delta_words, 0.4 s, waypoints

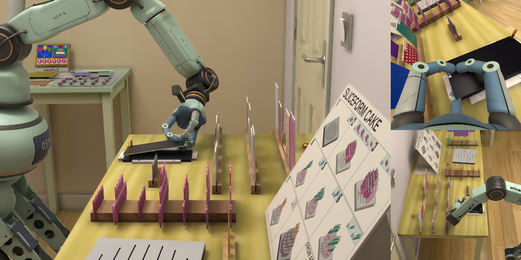R -50 420 1354, -25 46 -85, -54 66 52, 2, tips 0 -10 133, 9 3 133, -7 4 144. Base. Camera 463, -1 27 96, 100 2 0

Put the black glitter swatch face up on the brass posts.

R right 0 tipaway 0 open 2t500500500i499501500m496502500 B500500500
